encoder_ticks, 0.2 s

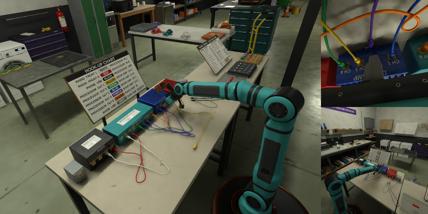R joints 30 -1 108 13 34 -20, 697 -329 55, 60 -20 -77, 31 95 0, 0. Base. Camera 362 739 815, 27 -78 -57, -96 -29 -5
2385,2041,3282,2196,2435,1823,0,0,0,2048

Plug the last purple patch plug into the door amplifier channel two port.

2386,2041,3282,2197,2436,1822,26,0,0,2048
